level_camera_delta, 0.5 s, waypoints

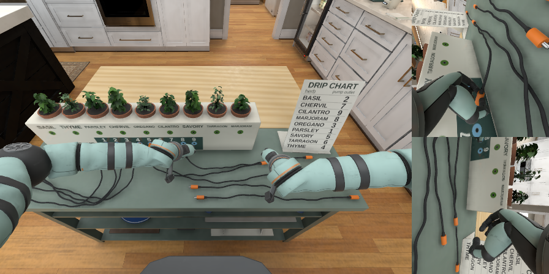R 236 513 330, 57 77 29, -45 0 89, 8, tips 15 25 91, 15 54 92, 5 37 62. L -87 587 413, -28 86 43, -88 -5 -48, 1, tips 15 -30 89, 15 -50 91, 6 -37 53. Base. Head 0 45. Camera 1411, 0 76 65, 100 0 0

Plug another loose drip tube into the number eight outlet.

R500500500500500500501t500501499m500500500 L492501512496543494499t502486492i504517490m500500500 B500500500
